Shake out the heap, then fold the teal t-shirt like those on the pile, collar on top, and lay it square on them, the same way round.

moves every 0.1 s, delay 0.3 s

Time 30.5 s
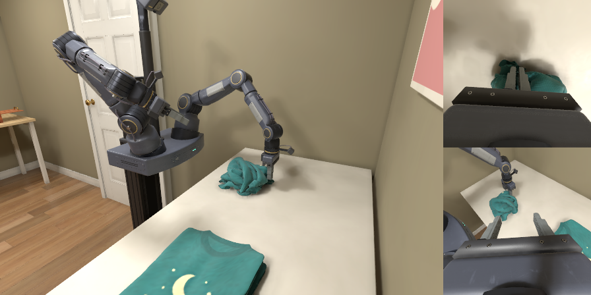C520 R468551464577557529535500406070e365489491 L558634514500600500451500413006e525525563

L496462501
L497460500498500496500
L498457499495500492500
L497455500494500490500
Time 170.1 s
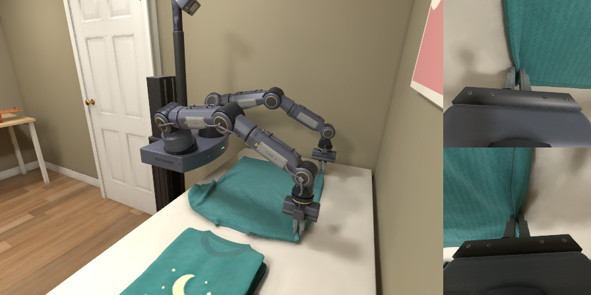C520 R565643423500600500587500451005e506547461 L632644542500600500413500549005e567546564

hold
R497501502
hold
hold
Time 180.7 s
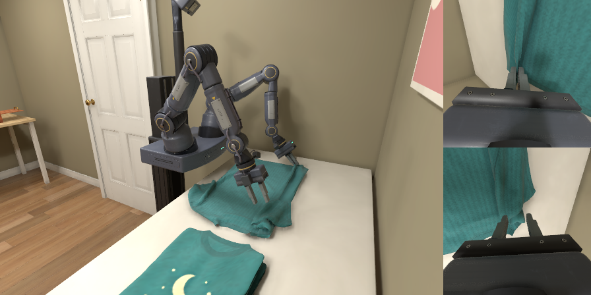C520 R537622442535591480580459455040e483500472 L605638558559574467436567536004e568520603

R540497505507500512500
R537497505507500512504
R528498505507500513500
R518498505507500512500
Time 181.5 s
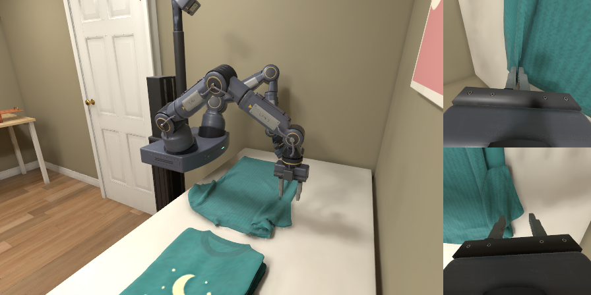C520 R563619445500600500587500451051e501518470 L605638558559574467436567536004e568520603

hold
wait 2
R500512497500500500497
R500524494
R500528493 L500500500
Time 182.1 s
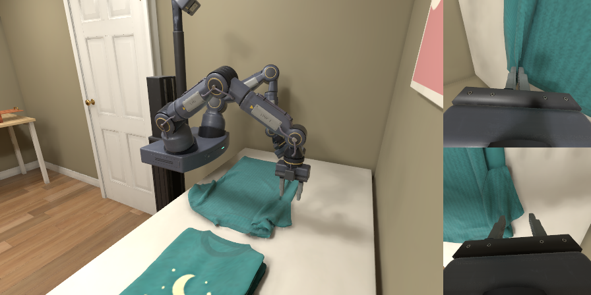C520 R562619445500600500587500451051e500518470 L605638558559574467436567536004e568520603

R500525493
R500523495500500500495
R499522497
R499520498
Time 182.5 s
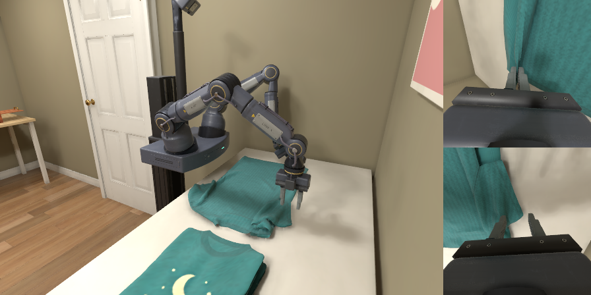C520 R563628442500600500587500451048e503524468 L605638558559574467436567536004e568520603

R498520499
R499517500
R499514500
R499510500
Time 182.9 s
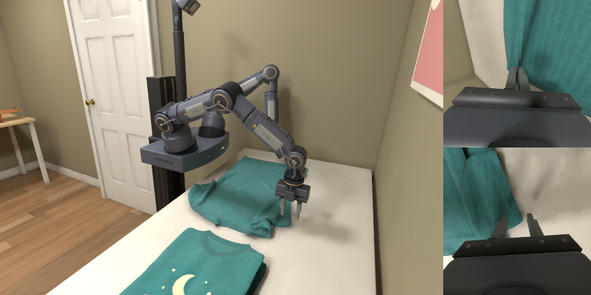C520 R563638441499600500587501451042e505531466 L605638558559574467436567536004e568520603

R499506500
hold
hold
hold
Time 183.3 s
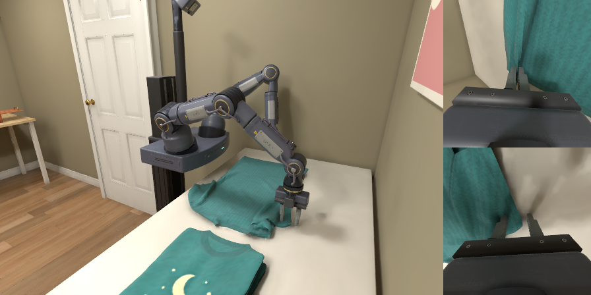C520 R563644441499600500587500451042e507535465 L605638558559574467436567536004e568520603

R499501500500500499489
hold
hold
hold
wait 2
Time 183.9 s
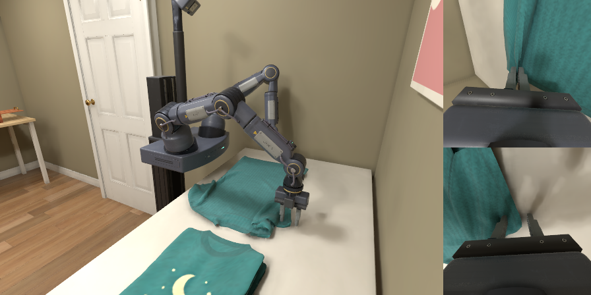C520 R563644441500600500587500451042e506536465 L605638558559574467436567536004e568521603

R499501501500500500490
R498501501
R497501502500500500490
hold
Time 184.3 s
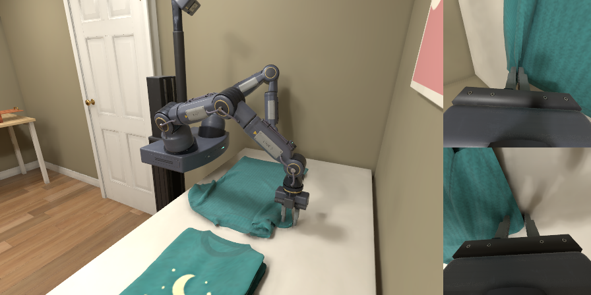C520 R563644441500600500587500451025e507536465 L605638558559574467436567536004e568521603

R497501502500500499494
R496501502500500499494
R495501502500500500500
R495501502
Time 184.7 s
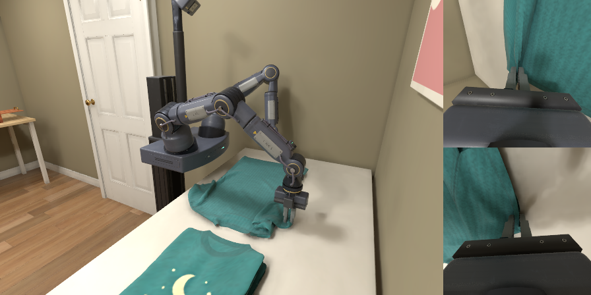C520 R562644441500600500587501451012e506535465 L605638558559574467436567536004e568521603

R496501503
R497501502
hold
hold
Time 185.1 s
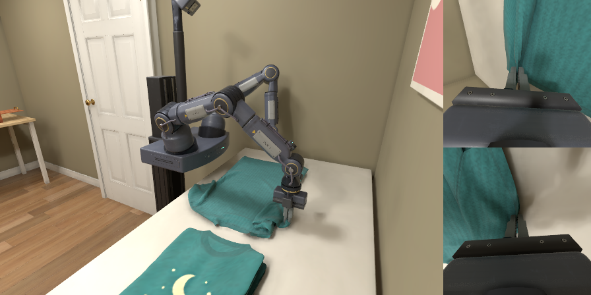C520 R561644441500600500587500451003e506534465 L605638558559574467436567536004e568521603

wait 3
R497492502499500499500
R495482503498500497500
R494477504498500496500e492475506
R492477504498500496500
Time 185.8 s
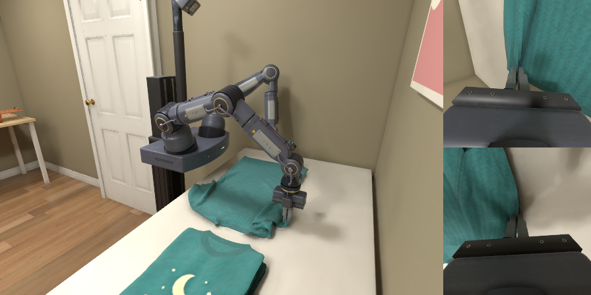C520 R561644442500600500587500451003e506534465 L605638558559574467436567536004e568521603

R491479505498500497500
R488479506498500497500
R485479508498500496500
R482478510497500494500
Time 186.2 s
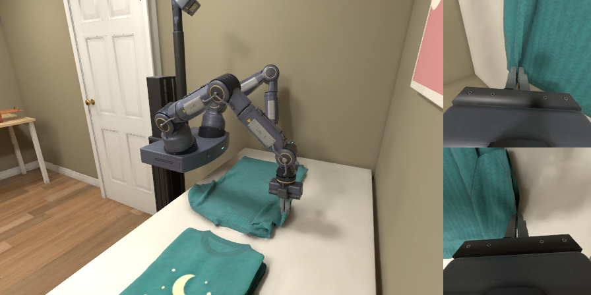C520 R558634443506600497587493451003e501522468 L605638558559574467436567536004e568520603

R478478513497500494500
R475479515497499494500
R472483516496500494500
R471489516496500494500
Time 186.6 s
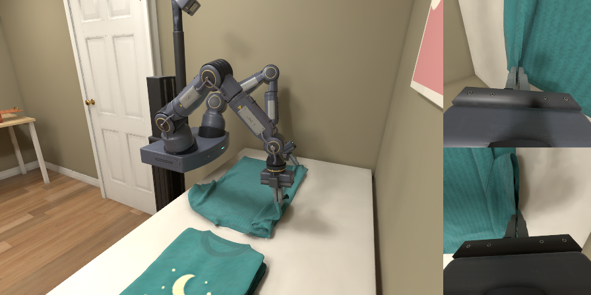C520 R551625448513599493586485451003e493509471 L605638558559574467436567536004e568521603

R472496516497500494500
R471502516497500493500
R472508516496500493500
R472512515496500493500
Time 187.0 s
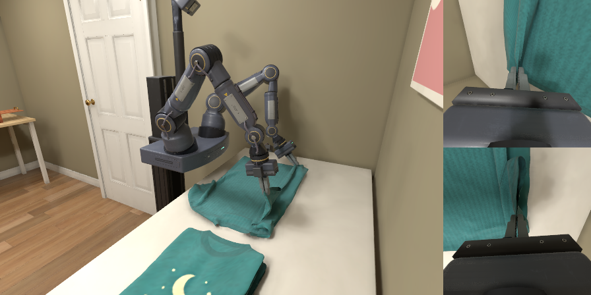C520 R541620453521597488585476453003e487500476 L605638558559574467436567536004e568521603

R474514515496500494500
R476515514497500494500
R480516512497500495500
R481519510498500496500e525518506
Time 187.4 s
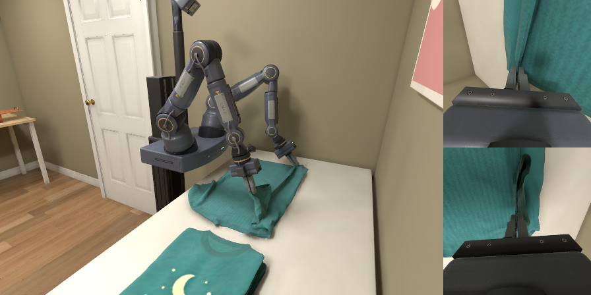C520 R528625461532593482581464455003e489496485 L605638558559574467436567536004e568521603

R482523509498500497500e527524501
R485524508498500497500
R488520507498500497500
R492514505499500497500
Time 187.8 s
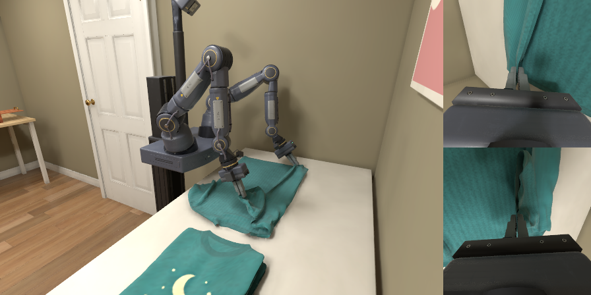C520 R520633465537590479579457456003e499502489 L605638558559574467436567536004e568521603

R496506502
R498502500
hold
hold
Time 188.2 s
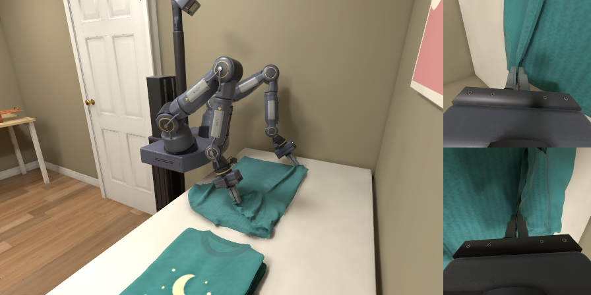C520 R517639468541589477577454457003e506511488 L605638558559574467436567536004e568521603

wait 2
R500498500499500499521 L499498500500500500520
R499496500 L497497501501500501500
R494496503501500502500 L491497504502500504500
R489497505503500505500 L484499508504500507500
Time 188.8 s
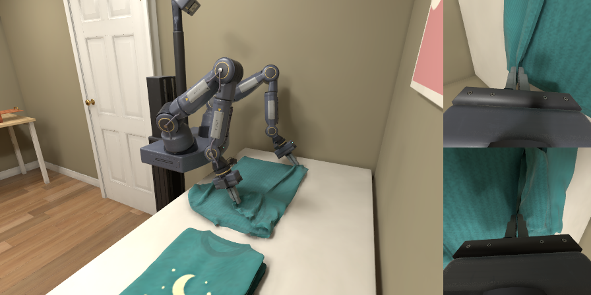C520 R517639467541588477577453457003e506511488 L605638558559574467436567536004e568520603

R487497507503500506500 L478501512505500508500e493489499
R486497507503500506506 L477500512505500508506
R489493506504500507500 L480498511505500510500
R493488504505500508504 L485493508506500511504
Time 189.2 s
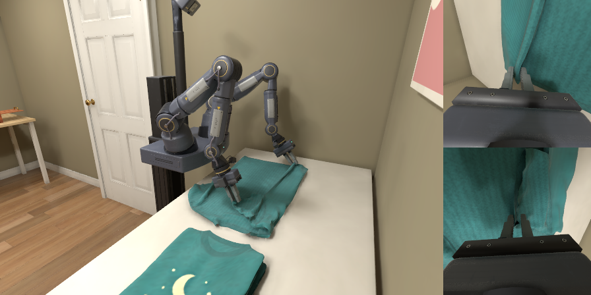C520 R515638469537590479579457456024e504508489 L601638561553579470431561539024e566516602

R496482503505500508500 L489487506506500511500
R495478503505500509504 L490481505506500511504
R495474502505500509500 L490476505506500511500
R497473501504500508500 L491474504506500511500
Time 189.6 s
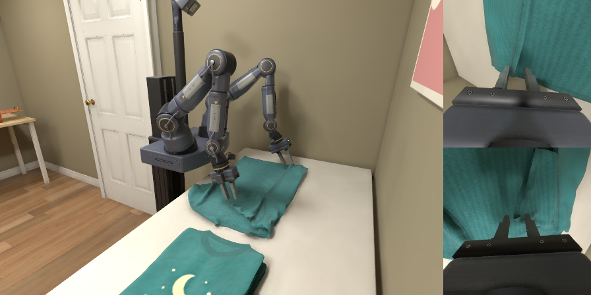C520 R511635471528595485583468454033e495500487 L593636565541588477424548544032e560508598

R498472501504500507500 L491472504506500510500
R500472502503500506505 L490472504506500510505
R501471502503500505500 L489470504506500510500
R504469502503500505500 L489467504506500510500e469485481
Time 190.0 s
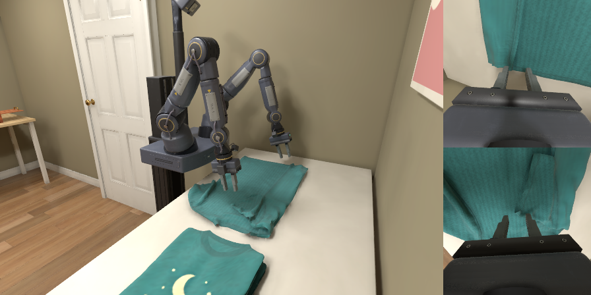C520 R510624472516598491586482452036e478490485 L590626567527595484417531547036e546496586

R506468501503500506500 L489464504505500509500e470486487
R508467502503500506505 L489462503505500509505e473487493
R509464502503500505500 L489460503506500510500
R509465502503500505500 L489461503506500509500
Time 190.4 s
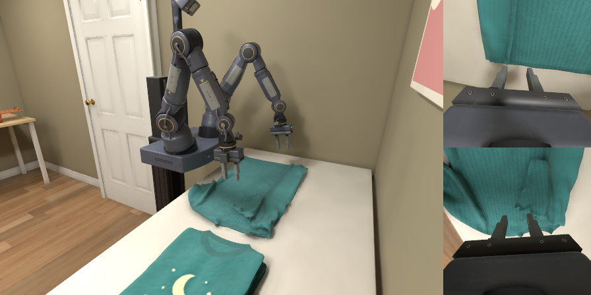C520 R510613472509599495587489451041e468486485 L586615568515599492414517549041e536491580

R505478502 L492475502503500506500
R502491501
L499499501
hold
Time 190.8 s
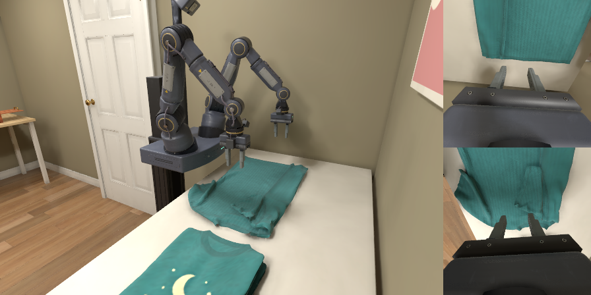C520 R514599472502600499587498451046e461483487 L582599569502600499413502549046e525486580

hold
hold
L500501500
hold
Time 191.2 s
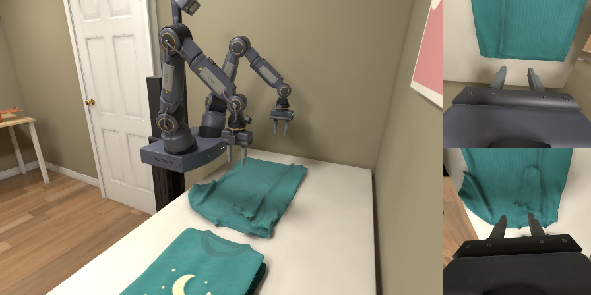C520 R515597473500600500587499451046e460483487 L581596569500600500413500549046e524485580

hold
hold
B499500500
B491500500
B476499500
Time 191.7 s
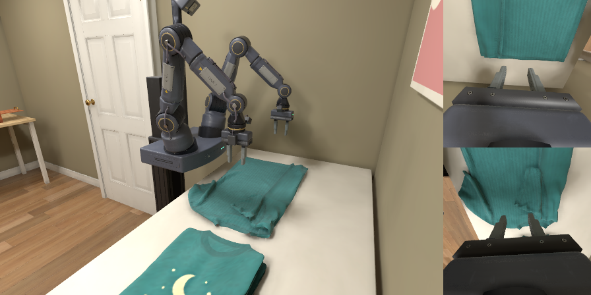C520 R515597472500600500587499451046e460483487 L581597569500600500413500549046e524485580

B461498500
B450497501
B446498501
B448498501
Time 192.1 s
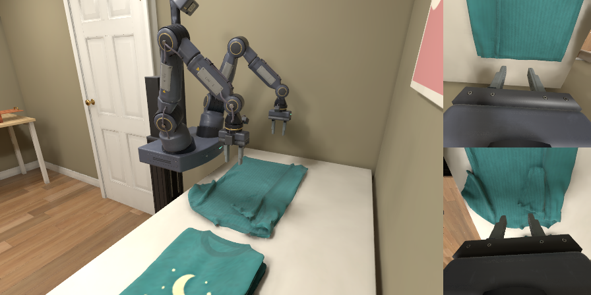C520 R508597476500600500587500451046e452483491 L574597573499600500413499549046e516485585

B459498500
B475499500
hold
hold
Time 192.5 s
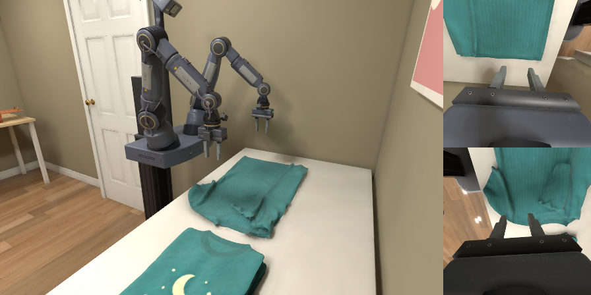C520 R488596487501600499587499451046e434483500 L554596583500600500413500549046e498485594

hold
hold
hold
hold
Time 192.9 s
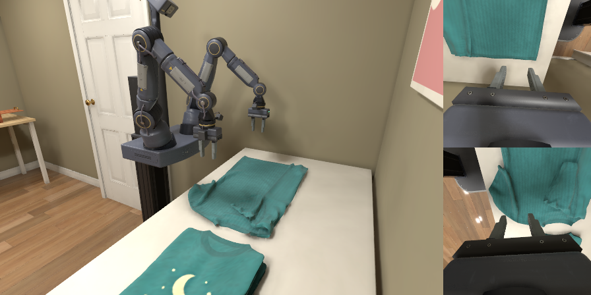C520 R487597487500600500587499451046e432483501 L553597584500600500413500549046e496485595

hold
hold
R494509504500499500500 L495509504
R489519508500497500497 L490519507
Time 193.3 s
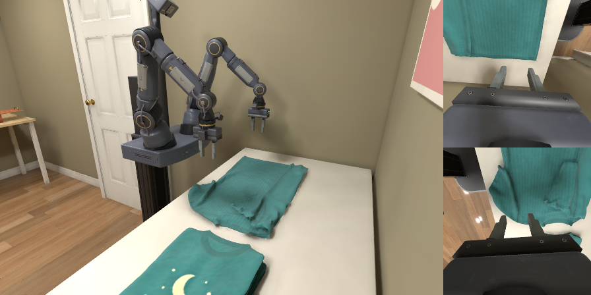C520 R487597487501600500587499451046e432483501 L553597584500600500413500549046e496485595

R487524509500496500500 L487524509
R488522509500497500500 L488522509
R487523509500497500500 L488522509
R487523509500497500500 L488523508
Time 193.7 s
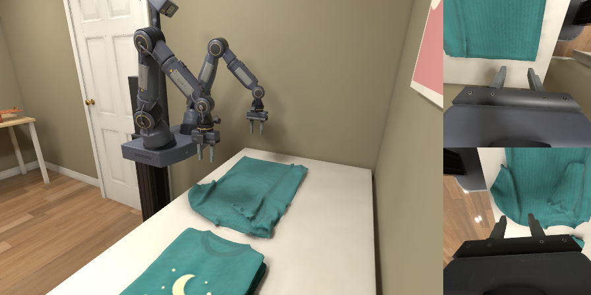C520 R483603490500600500589499454046e435484501 L550603586500600500413500549046e498486595

R487523508500497500500 L488523508
R487523509500497500500 L488523508
R487523509500496500500 L488523509e514509497
R487523509500496500497 L488523509e515510497
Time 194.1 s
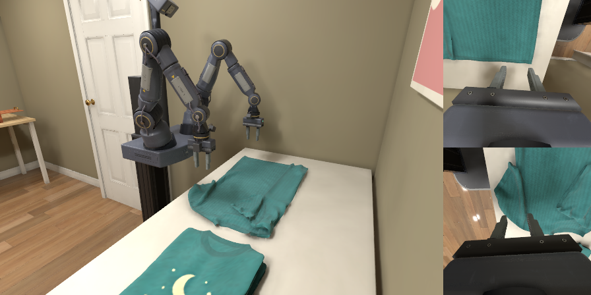C520 R479612493500600500591500458043e439485500 L546612589500600500413500549046e501488594

R487523509500497500500 L488523508
R488523509500497500500 L489523508500500500497
R488523509500497500500 L488522509
R488521508500497500500 L489521508
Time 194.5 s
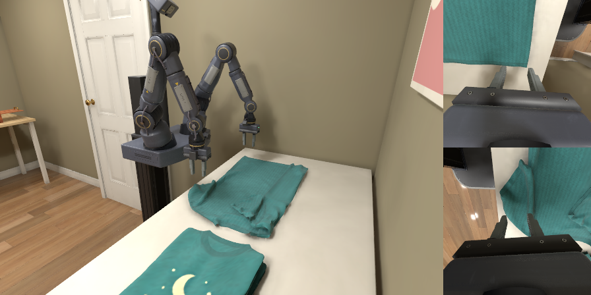C520 R474622496500600500593500462043e447489499 L541622593500600500413500549046e507492593

R491513505 L492513505
R496504502500499500500
hold
hold
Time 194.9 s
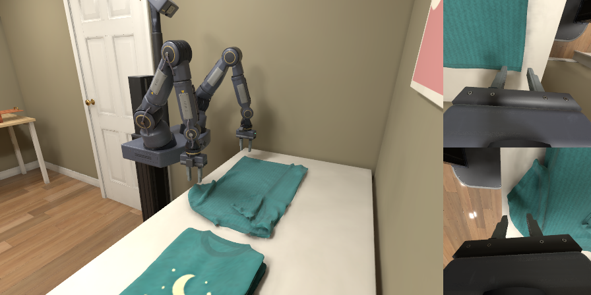C520 R469632500500600500594500466040e460495500 L536632596500600500413500549043e516497595

hold
hold
R500508503 L500509500
R500517505 L500518499
R501519505 L500520499
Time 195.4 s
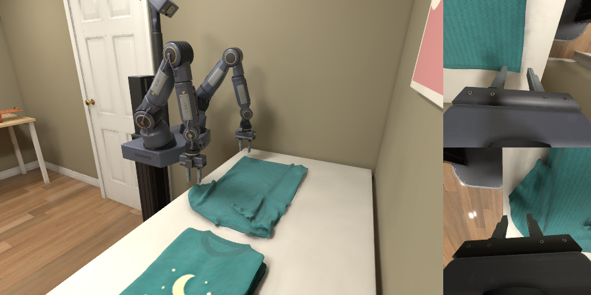C520 R469632500500600500594500467040e460495500 L536632596500600500413500549043e516497595

R501516504 L500517499
R499514504 L499514500
R499511503 L499511500
R499509501 L499508500
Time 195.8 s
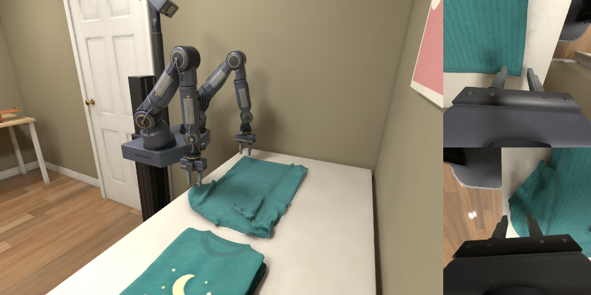C520 R469637501500600500594500467040e467500501 L537638596499600500413499549043e521502595

R499507500 L499506500
R499506500 L499504500
R500504500 L500503500
hold
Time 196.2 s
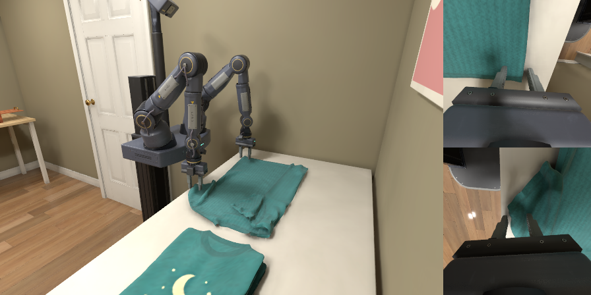C520 R470642502500600500594500467040e473505502 L537643595500600500413499549043e526507595

L499502500500500500500
R499502500500500500503
R499502500500500500503
R499502500500500500503
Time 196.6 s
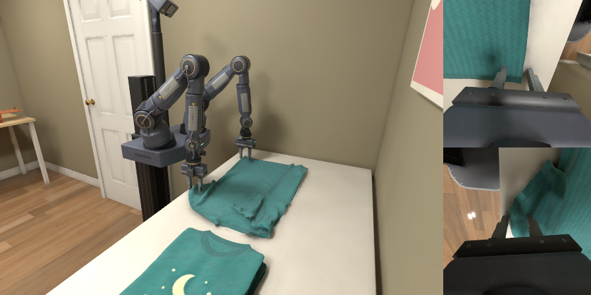C520 R469644502500600500594500467040e475507502 L537644595500600500413500549043e527507595

hold
hold
hold
hold
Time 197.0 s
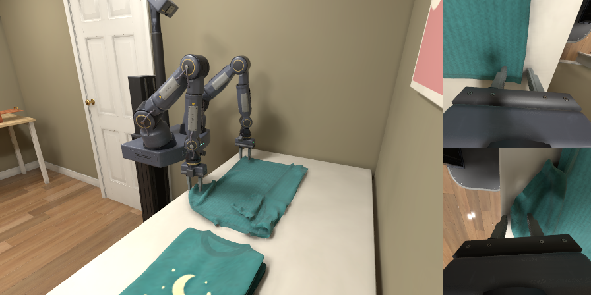C520 R469644502501600500594499467043e475507502 L537644595501600500413501549043e527507595

hold
R500502500500500501489 L499502501500500500489
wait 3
L498502501
R498502501500500501497
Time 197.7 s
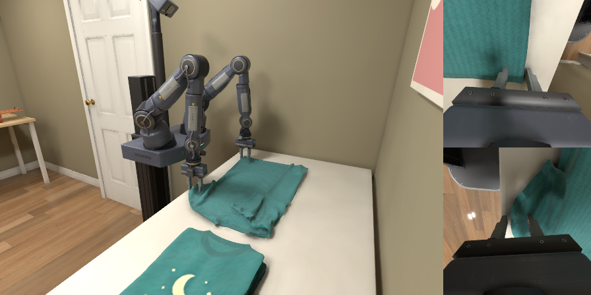C520 R469644502500600500594500467043e474507502 L537644595501600499413502549032e527507596

hold
hold
R498502500500500501490 L499502501500500501490
R500502500 L500502500
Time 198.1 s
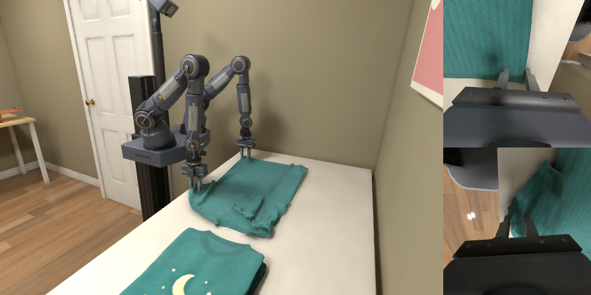C520 R470644502501600500594499466030e475507502 L537644595501600499413501549032e527507596

R502502499500500500490 L502502499501500501490
R503502498 L503502498
R503502498500499501495 L504502498
R504502499500499501495 L502502499500500501490
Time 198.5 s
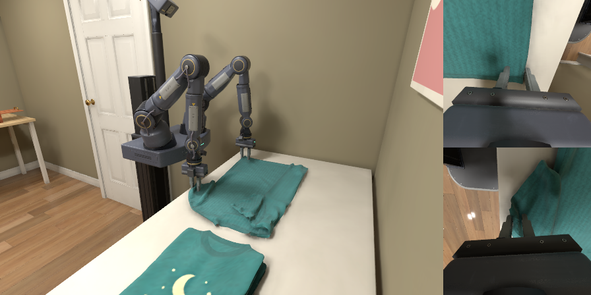C520 R470644502501600500594499466014e475507502 L537644595501600499413501549031e527507596

R504502499 L503502498500500500490
R504502498 L502502498500500500493
R503502498 L503502498500500500494
R502502499500500500490
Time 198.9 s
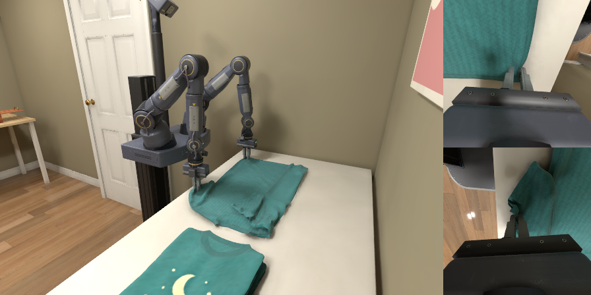C520 R472644501500600500594500467005e474507501 L539644594501600500413501549012e527508594

hold
hold
hold
hold
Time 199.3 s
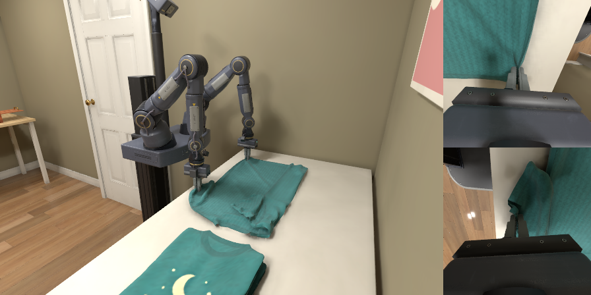C520 R473644501500600500594500467004e473507501 L540644594501600500413501549004e527508594

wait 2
R500493499500501499500 L500499500
R500484498500502499500 L500495500
R500478498500503500500 L500492500
R500476498500503500500 L500490500
R501476497500502500500 L502490499501500501500
R502476496500502500500 L502490498e491495491
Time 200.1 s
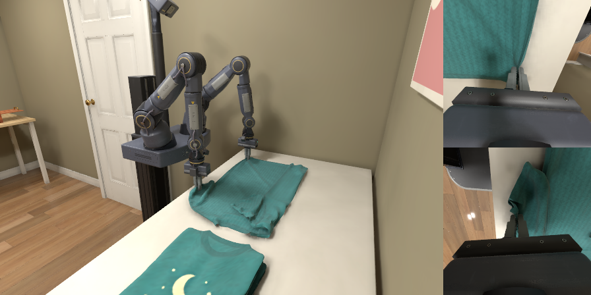C520 R473641500500600500594500465004e470504500 L540643593500600500413501549003e526507594

R504475494500504500500 L503490498501500501500e491495490
R507473493500505500500 L504489498501501502500e491495491
R510472491500505500500 L505488497501501502500
R513470490500505500500e474486503 L507488496501500502500
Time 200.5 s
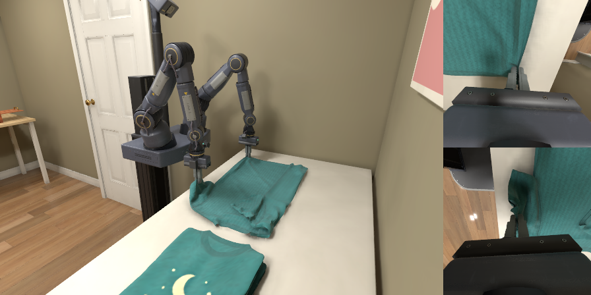C520 R474629498501600500592500461004e455493499 L541638593499600501413499549003e521504591

R515470488500505500500e479489504 L508488496502499503500
R518472487500505500500e484493502 L509489495502500503500
R519478486500506500500e491497499 L509491495501500502500
R519482486500506500500 L509492495501500502500
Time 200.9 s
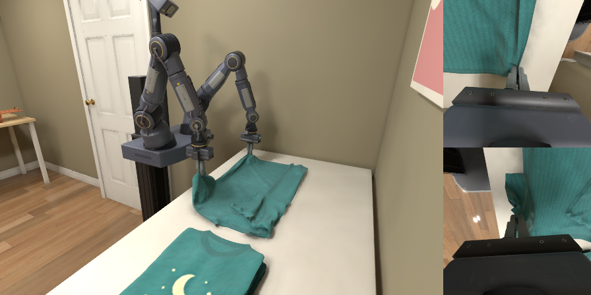C520 R479617494501600500589500455004e444487499 L544634591496600502413496549003e518502588

R520487487500506501500 L510493495502500504500
R521491487500506502500 L510494495503500505500
R522493486500506502500 L511495495503500505500
R523493486501506502500 L511495494502500504500
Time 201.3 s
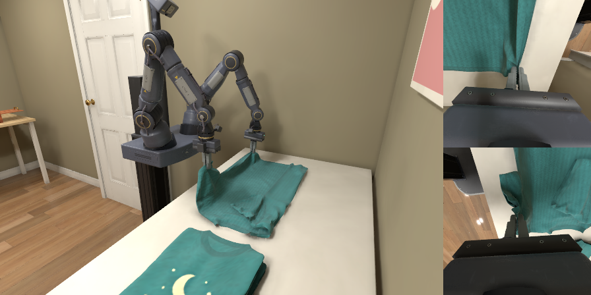C520 R487608488500600500585500448004e442487499 L548630589492600504413491549003e516502585

R524494486501506502500 L511495494502500504500
R524496485501506502500 L511496494502500504500
R524497485500506501500 L511498494503500504500
R524498486500506501500 L511499494503500505500
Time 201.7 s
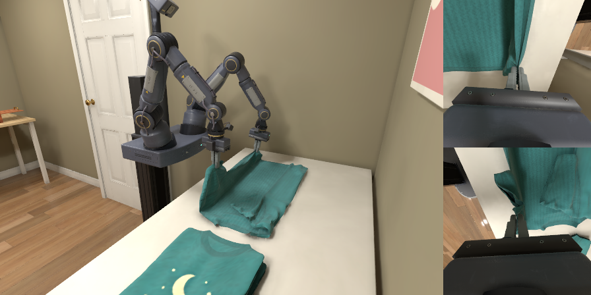C520 R497605482497600502580504440004e448490497 L553628586485599508414483549003e518505582

R523501487501506502500 L511500494502500505500e508517490
R523506487501506503500 L511501494502500505500e509518491
R524512487501506503500 L511504494503500505500
R524517486500506503500 L512506494503500505500
